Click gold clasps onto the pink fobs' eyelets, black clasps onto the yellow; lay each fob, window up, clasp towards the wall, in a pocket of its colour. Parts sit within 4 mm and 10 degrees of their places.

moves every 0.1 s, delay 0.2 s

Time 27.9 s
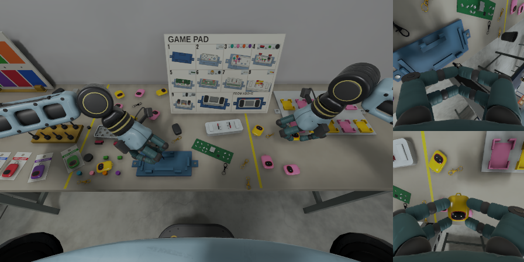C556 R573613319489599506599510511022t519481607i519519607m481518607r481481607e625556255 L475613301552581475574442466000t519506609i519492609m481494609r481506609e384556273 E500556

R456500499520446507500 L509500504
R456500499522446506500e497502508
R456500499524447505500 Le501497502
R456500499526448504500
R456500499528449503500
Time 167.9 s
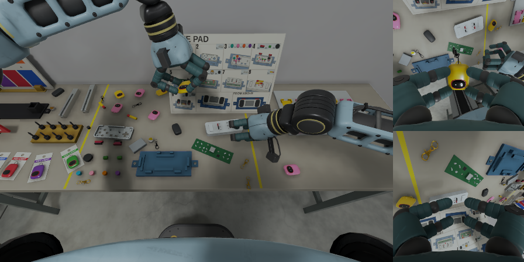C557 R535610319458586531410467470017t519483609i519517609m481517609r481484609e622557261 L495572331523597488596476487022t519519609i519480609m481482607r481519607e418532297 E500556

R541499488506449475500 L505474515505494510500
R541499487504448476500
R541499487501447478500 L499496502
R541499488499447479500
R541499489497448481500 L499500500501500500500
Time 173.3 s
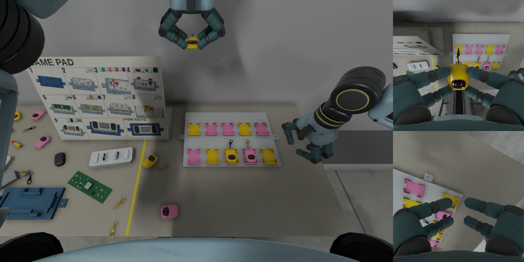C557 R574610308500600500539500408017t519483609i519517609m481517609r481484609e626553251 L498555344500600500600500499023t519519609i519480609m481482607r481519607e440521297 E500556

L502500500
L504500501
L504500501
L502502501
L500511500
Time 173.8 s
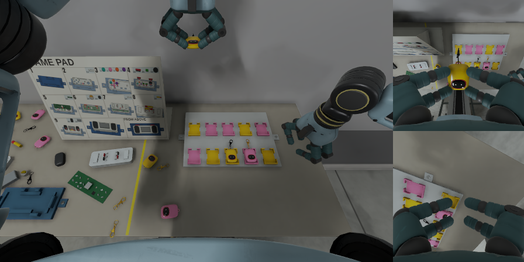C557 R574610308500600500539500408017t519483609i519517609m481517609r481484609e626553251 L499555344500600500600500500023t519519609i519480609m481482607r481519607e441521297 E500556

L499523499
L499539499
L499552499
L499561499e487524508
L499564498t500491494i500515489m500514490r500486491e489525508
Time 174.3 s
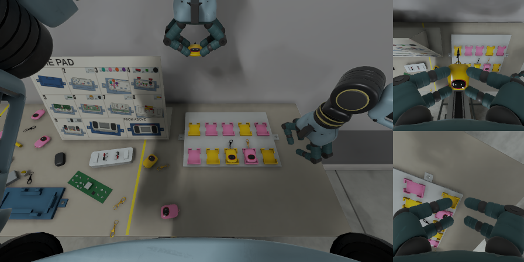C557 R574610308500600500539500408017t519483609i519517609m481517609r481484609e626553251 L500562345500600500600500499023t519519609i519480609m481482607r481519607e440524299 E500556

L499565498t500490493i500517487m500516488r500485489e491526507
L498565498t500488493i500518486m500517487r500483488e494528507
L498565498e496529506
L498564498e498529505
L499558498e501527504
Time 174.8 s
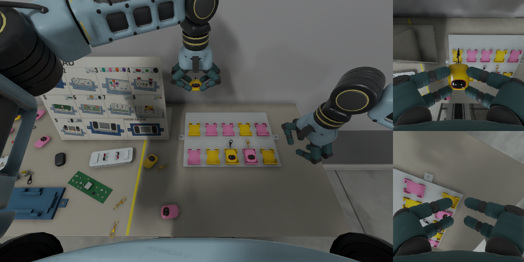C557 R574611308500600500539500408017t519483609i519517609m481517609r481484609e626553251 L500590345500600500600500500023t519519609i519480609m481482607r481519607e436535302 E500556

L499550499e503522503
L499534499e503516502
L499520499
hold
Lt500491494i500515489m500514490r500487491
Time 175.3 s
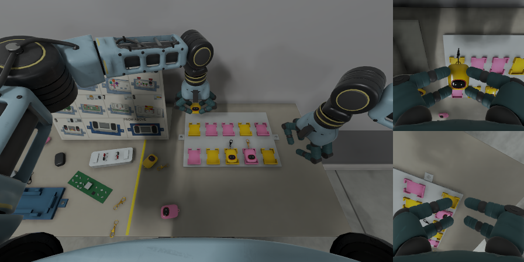C557 R574610308500600500539500408017t519483609i519517609m481517609r481484609e626553251 L500613344500600500600500499022t519519609i519480609m481482607r481518607e436545304 E500556

Lt500492495i500514490m500513491r500488492
hold
Li500514491
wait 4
L500499499
hold
hold
hold
L499502499
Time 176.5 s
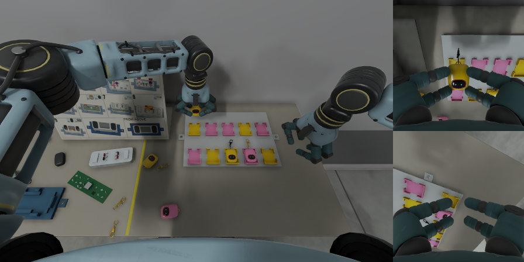C557 R574610308500600500539500408017t519483609i519517609m481517609r481484609e626553251 L500615344500600500600500500023t519519609i519480609m481482607r481519607e436546304 E500556

L498506499
L497515498500501500500
L496523498
L496527497
L497526497500501499500
L498520494
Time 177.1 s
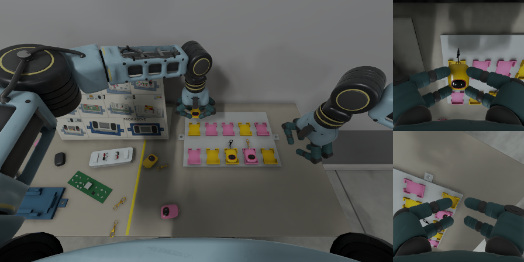C557 R574610308500600500539500408017t519483609i519517609m481517609r481484609e626553251 L499620344500600500600500499023t519519609i519480609m481482607r481519607e436548304 E500556

L498515490
L499512487
L499511486
L499512488i500514490r500487492
L499511492r500488492
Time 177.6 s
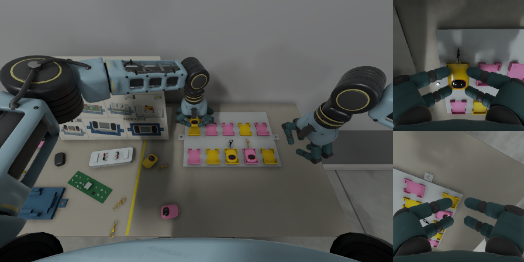C557 R574610308500600500539500408017t519483609i519517609m481517609r481484609e626553251 L499628342500600500600500498023t519519608i519481608m481482608r481519608e435553304 E500556

L499509496
L499507497
L499505498
hold
hold
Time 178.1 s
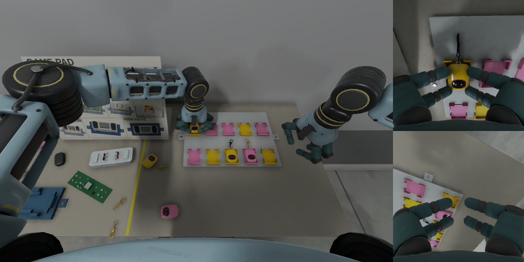C557 R574610308500600500539500408017t519483609i519517609m481517609r481484609e626553251 L499633339500600500600500498023t519519608i519481608m481482608r481519608e434555304 E500556

hold
hold
hold
R499499499500504500500 Lt500495497i500509494m500508494r500492495
R499499499500510500500 L499498499t500499499i500502499m500502499r500498499
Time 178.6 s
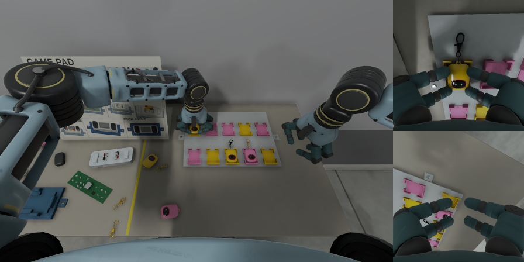C557 R574610308500600500539500408017t519483609i519517609m481517609r481484609e626553251 L499634339500600500600500498023t519519608i519481608m481482608r481519608e434555304 E500556

R499499499500523500500 Lt500502500i500498500m500498500r500502500e503497501
R500499499500537500500 L499497499t500504500i500496500m500496500r500504500
R500500498500549500500 L499497499t500506501i500494501m500494501r500506501
R500500498500556500500 L499494499t500506503i500494503m500493503r500506503
R500500498500560500500 L499484497r500505503
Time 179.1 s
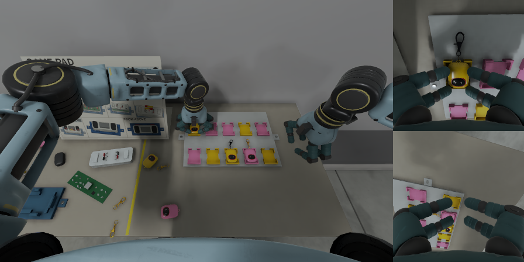C557 R574610308500600500509500400017t519483609i519517609m481517609r481484609e626553251 L499633339500600500600500498028t519522608i519478608m481480608r481521608e434554304 E500556

R500499499500561500500 L498472490500502501500m500496503r500503503
R500499499500562500500 L493460468499508502500
R500499499500562500500 L486453441498517504500t500496498i500504498m500505499r500495499e473468494
R500499498500562500500 L475456412495531507500t500490498i500510498m500510498r500490498e465466490
R500499498500561500500 L465465393492543509500m500509498e466470488
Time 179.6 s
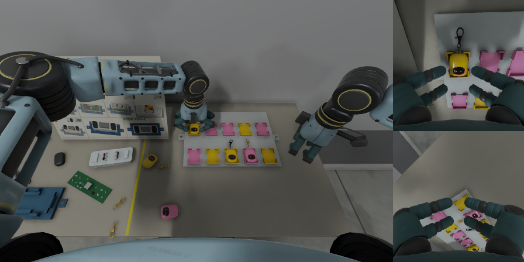C557 R575610308500600500435500424017t519483609i519517609m481517609r481484609e626553250 L498625335500600500600500495037t519527611i519474611m481473611r481527611e431549303 E500556

R500499498499561500500 L459480394489551510500t500497499i500504498m500503498r500497498
R500500499499560500500 L456495408486553511500t500494496i500510494m500509494r500491494
R500500499500553500500 L457513429485552510500t500497499i500504498m500504498r500496498
R500500500500544500500 L460526451484548509500t500494496i500509495m500509495r500491495
R500499499500529500500 L469534486486537507500t500501502i500497503m500498503r500502503
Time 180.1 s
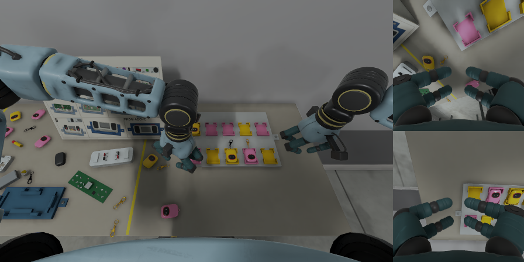C556 R575611308500600500401500512017t519483609i519517609m481517609r481484609e626553251 L483613293485599494574508434015t519516608i519485607m481484607r481516607e417540299 E500556

R500499499500516500500 L480534518490524504500m500497503
L489526541495512502500
L495516549498505501500e504504502
L497507540e505499502
L499502525e502499501
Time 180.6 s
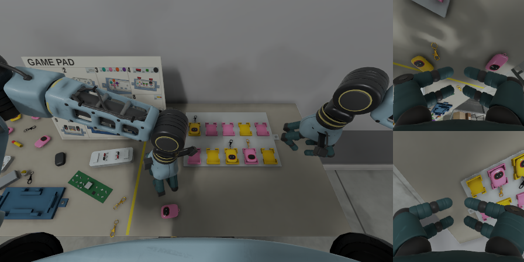C556 R576611307500600500411500545017t519483609i519517609m481517609r481484609e626553250 L473625292474596488540500408015t519516609i519484609m481485609r481515609e415546299 E500556

hold
hold
hold
L499500500
hold
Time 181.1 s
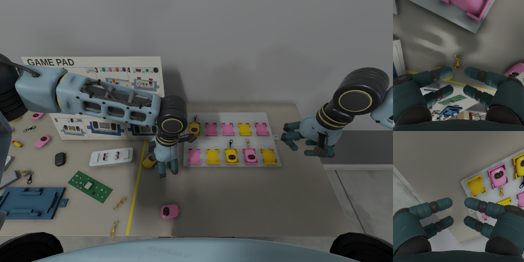C557 R576611307500600500411500545017t519483609i519517609m481517609r481484609e626553250 L472627302473596488539500408017t519516609i519483609m481484609r481516609e416546300 E500556

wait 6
L498502498
L496505498500501500500
L493512497
L492519496
L493523497
L496522498
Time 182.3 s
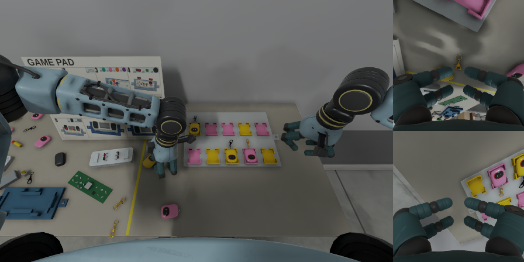C556 R576611307500600500411500545017t519483609i519517609m481517609r481484609e626553250 L471628302473596489538500408017t519516609i519483609m481484609r481516609e416547300 E500556

L498516499
L499509499
hold
hold
L499502499
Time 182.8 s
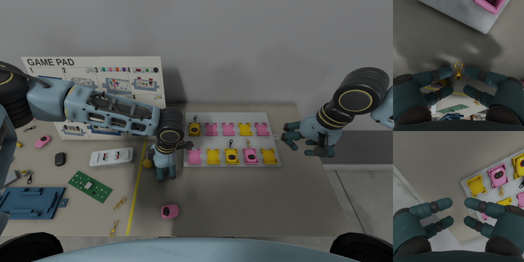C556 R576611307500600500411500545017t519483609i519517609m481517609r481484609e626553250 L470636302473596489538500408016t519516609i519484609m481484609r481516609e416551300 E500556

Lt500496501i500504501m500505500r500495500
hold
L499502499t500496501i500504501m500505500r500495500
Lt500496501i500504501m500505500r500495500
Lt500496501i500504501m500505500r500495500
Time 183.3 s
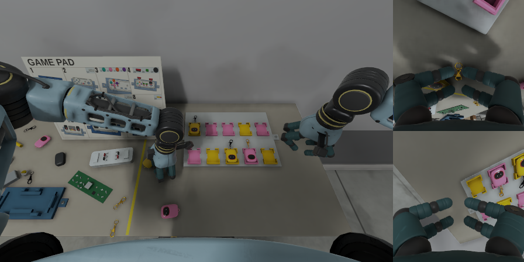C556 R576611308500600500411500545017t519483609i519517609m481517609r481484609e626553250 L470636302473596489538500408009t518512608i519487608m481487609r481512609e416551300 E500556

Lt500496501i500504501m500505500r500495500
Lt500496501i500504501m500505500r500495500
Lt500496501i500504501
Lt500501500i500500501m500501499r500499499
Lt500500499i500502499m500503497r500497497
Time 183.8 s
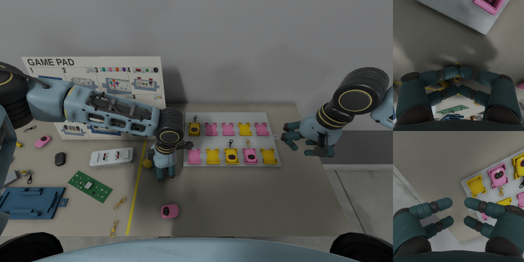C556 R576611308500600500411500545017t519483609i519517609m481517609r481484609e626553250 L470636302473596489538500408000t518506609i519492608m481493610r481507610e416551300 E500556

Lt500499499
L499502499500501500500t500498499i500502499m500504497r500496497
hold
L499501499
hold
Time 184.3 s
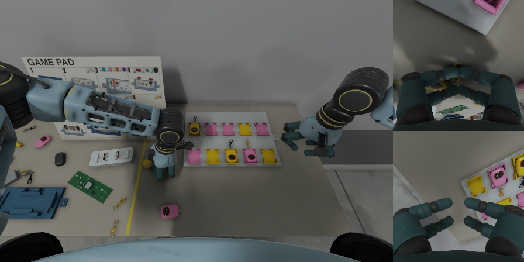C556 R576611307500600500411500545017t519483609i519517609m481517609r481484609e626553250 L470636302473596489538500407000t518506608i519493608m481494609r481506609e416551300 E500556

hold
hold
hold
hold
hold
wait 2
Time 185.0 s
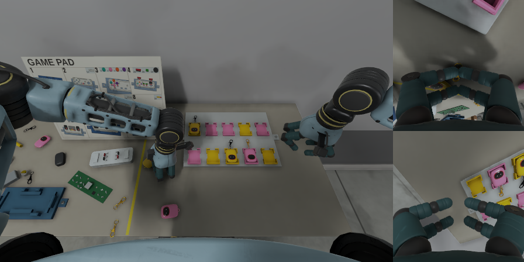C556 R576611307500600500411500545017t519483609i519517609m481517609r481484609e626553250 L470636302473596489537500407000t518506608i519493608m481494609r481506609e416551300 E500556

R495500499t500495500i500505500m500505500r500495500 L499498499
R487500500t500489503i500511503m500511502r500489502 L499492499
R469499501m500510502e493504526 L497478499500499500500
R450499503i500507502e486506543 L494464500501498499500t500499500m500502499r500498499
R433499504e477507558 L480452502503492497500
R424499504e466511566 L463448503506486495500
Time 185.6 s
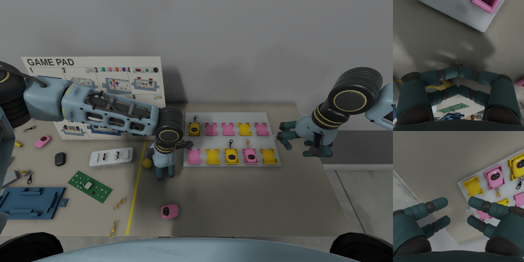C556 R572611308500600500411500545033t519475611i519524611m481524611r481476611e625554253 L470634302473596489538500407000t518506608i519493608m481494609r481506609e415550299 E500556

R419499504e456512568 L443451505508479493500m500503498r500497498
R417499504e447511566 L429459506509473491500
R417499504 L422473507509470489500i500502499r500496498
R417499504 L422486507509469488500m500504498
R418499505 L432495506507473490500
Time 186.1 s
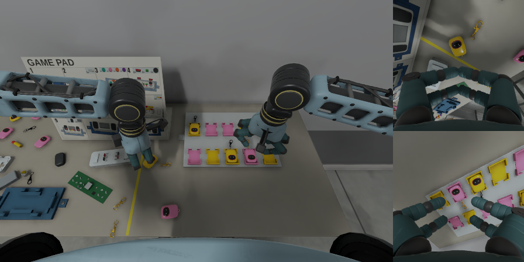C557 R541611310501600500411501545038t519473612i519527611m481527611r481473611e611558280 L453614304483598493557504418000t518506609i519493608m481494609r481506609e392541283 E500556

R418500505 L445498505505478492500t500498499
R419500506e425501530 L465499503503486496500t500499499m500503498r500497498
R419500505e423498522 L482500501
R420502505501500502500 Lr500498498
R423507505 Lm500502498
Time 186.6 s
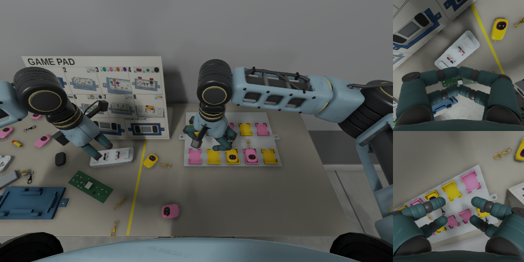C556 R506610313501600499411501545038t519473612i519527611m481527611r481473611e581561300 L428610307500600500583500444000t518506609i519493608m481494609r481506610e375548252 E500556

R433516504 L501499499500500500500
R447523503 L501499499
R467524501
R485520501 Lr500498498
R495512500 Lm500502498
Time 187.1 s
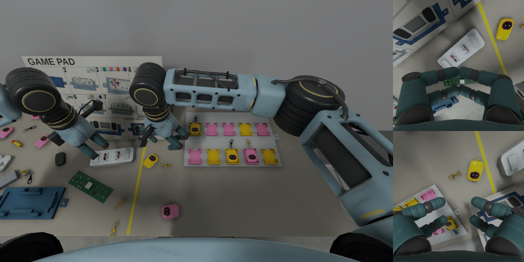C557 R474616315501600499411501545038t519473612i519527611m481527611r481473611e548563302 L426610307500600500584500446000t518506608i519493608m481494609r481506609e375549251 E500556

R500506500
hold
hold
hold
Lm500501499r500499499
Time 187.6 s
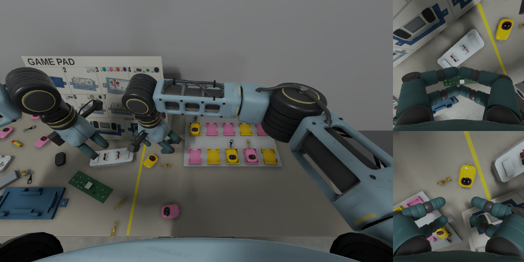C557 R471620315500600500411500545038t519473612i519527611m481527611r481473611e547564302 L426610307500600500584500446000t518506608i519493608m481494609r481506609e375549251 E500556

hold
hold
hold
hold
R502499499 L503499499
R503499499
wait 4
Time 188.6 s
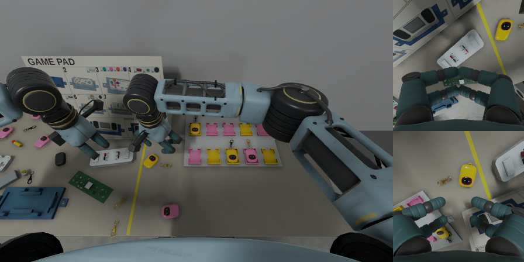C557 R472620315499600500411499545038t519473612i519527611m481527611r481473611e547564302 L427610307500600500584500446000t518506608i519493608m481493609r481507609e375549251 E500556

B500502500
B500507500
L500500499 B500514500
B500522500
Lr500498498 B501529500
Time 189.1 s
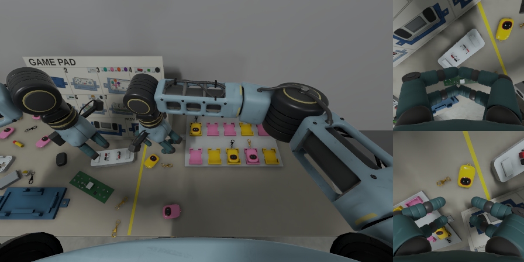C557 R471620315499600500411499545038t519473612i519527611m481527611r481473611e547564302 L426610307500600500584500446000t518506608i519493608m481493609r481507609e375549251 E500556

B501535500
Lm500502499r500498499 B501541500
Lr500498499 B500547500
B501551501
B501554501
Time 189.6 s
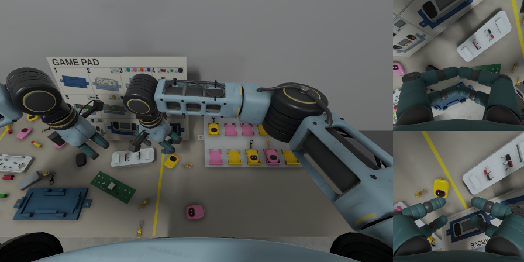C557 R471620315499600500411499545038t519473612i519527611m481527611r481473611e549564302 L426610307500600500584500446000t518506608i519493608m481493609r481506609e377549251 E500556

B501557500
R501500500 B501560500
B501561500
B501561500
B501560500
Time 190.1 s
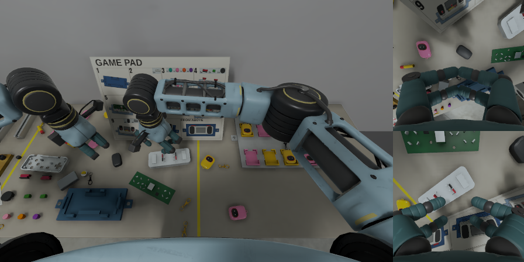C557 R471620315499600500411499545038t519473612i519527611m481527611r481473611e547564302 L426611307500600500584500446000t518506608i519493608m481493609r481506609e375549251 E500556

B501558501
B501555501
B501552500
B500548500
B500542500
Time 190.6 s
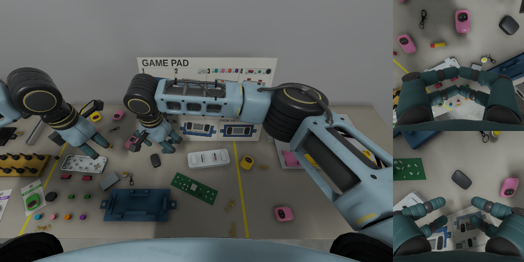C557 R472620316500600500411500545038t519473612i519527611m481527611r481473611e548564302 L427611307500600500584500446000t518506608i519493608m481493609r481506609e375549251 E500556

B501536500
B501530500
B500524500
B500517500
B500509500
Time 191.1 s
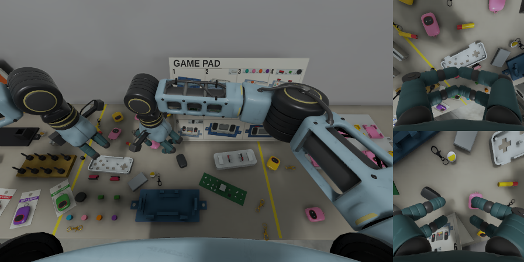C557 R472620316500600500411500545038t519473612i519527611m481527611r481473611e550564302 L427611307500600500584500446000t518506608i519493608m481493609r481506609e377548251 E500556

hold
hold
hold
hold
hold
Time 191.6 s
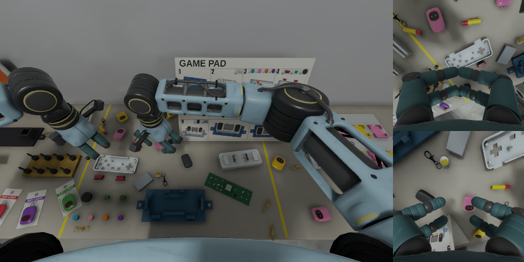C557 R472620316499600500411499545038t519473612i519527611m481527611r481473611e547564302 L426610307500600500584500446000t518506608i519493608m481493609r481506609e375549251 E500556

R499499505 L495500500r500499499
R498499513 L493499501
R495500523 L492499502
R492501529500501500500 L494499501
R493506524
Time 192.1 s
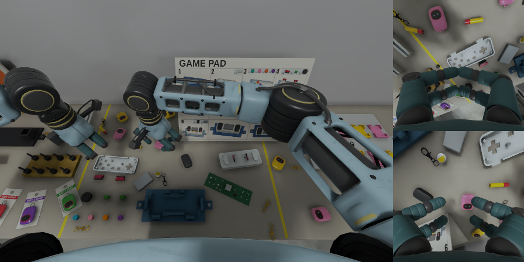C556 R471620318500600500411500545038t519473612i519527611m481527611r481473611e547564302 L425610308500600500584500446000t518506608i519493608m481493609r481507609e375549251 E500556

R496511514 L499500500500501500500
R500516505 L501499499r500498499
R501517501
R501513500501500501500
R501507499
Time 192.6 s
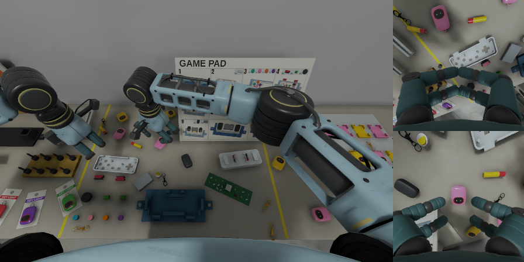C557 R469625326500600500411500546038t519473612i519527611m481527611r481473611e541566300 L424611308500600500584500445000t518506608i519493608m481493609r481507609e375549250 E500556

hold
Li500501500
hold
hold
Li500501499
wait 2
R501502499 Lt500501500m500500499r500499499
R500505499 Lt500505500i500496500m500495500r500504500
R500512498 Lt500509500i500492500m500490500r500510500
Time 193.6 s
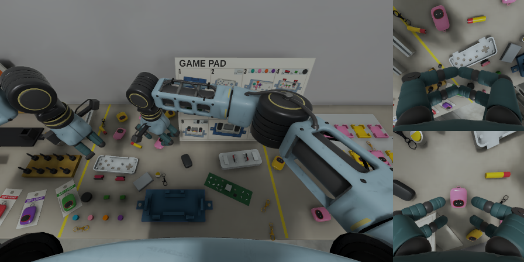C557 R469627326499600500411499546038t519473612i519527611m481527611r481473611e541567300 L424610308500600500584500445000t518506608i519493608m481493609r481507609e375549250 E500556

R500518498500501500500 Lt500509501i500491501m500489501r500511501
R500522498
R500521499 Lm500496500r500504500
R501516498 Lt500501500m500499500
R501509499
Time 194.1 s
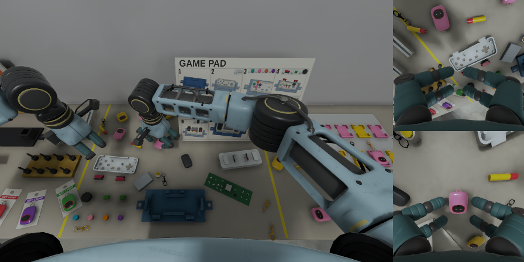C557 R468633326499600500411499546038t519473612i519527611m481527611r481473611e540569299 L424610308500600500584500445015t518516609i519485609m481483609r481516609e375549250 E500556

Lm500501500
Lr500499500
hold
hold
hold
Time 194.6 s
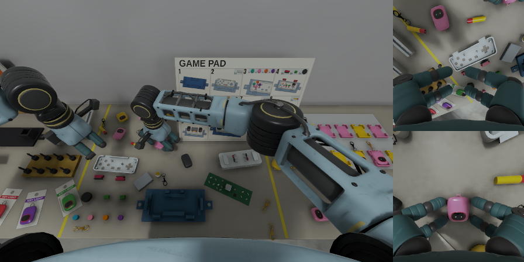C556 R468637326500600500411500546038t519473611i519527611m481527611r481473611e539571298 L423610308500600500584500445017t518516609i519483609m481483609r481517609e375549250 E500556

hold
Rr500499501
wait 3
Rt500503498i500497498m500497498r500503498
R501503499
R501504499
R501503499t500504499i500497499m500496499r500504499
R501503499t500505500i500496500m500495500r500505500
Rt500505500i500495500m500495500r500505500
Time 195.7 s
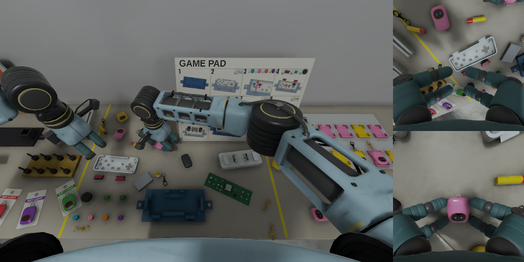C556 R468638326499600500411499546032t519476609i519525609m481525609r481476609e539571298 L423610308500600500584500445017t518516609i519483609m481483609r481517609e375549250 E500556

Rt500502499i500496498m500496498r500503498
Rt500506496i500488493m500489493r500511494
Rt500511492i500482487m500482487r500517488
Rt500511492i500482487r500517488
Rt500509494i500486491m500486491r500514491
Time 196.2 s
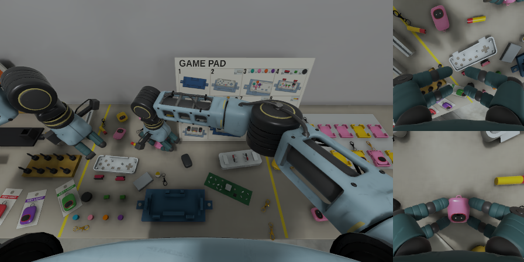C556 R468638326499600500411499546026t519479608i519522608m481521608r481479608e539571298 L423611308500600500584500445017t518516609i519483609m481483609r481517609e375549250 E500556

Rt500506497i500492497m500492497r500510495
Ri500491496m500492496r500509495
Ri500490495m500491495r500510495
hold
Rt500506496i500489493m500489493r500511493
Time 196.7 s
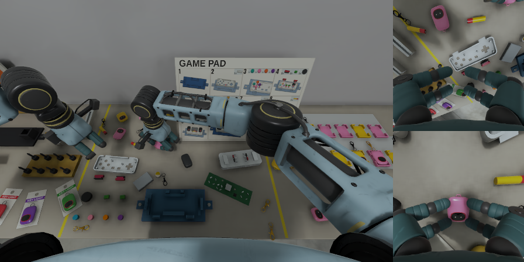C556 R468637326499600500411499546022t519481607i519519607m481518607r481481607e539571298 L423610308500600500584500445017t518516609i519483609m481483609r481517609e375549250 E500556

R501503499
R501501499t500507495i500488492m500488492r500512492
R501499499
R501493499t500508495i500487491m500487491r500513491
R501483499e502489504
R505469499t500509494i500486490m500486490r500514490 L504499499
R512455499 L508499499
R527447497 L522500499500502501500
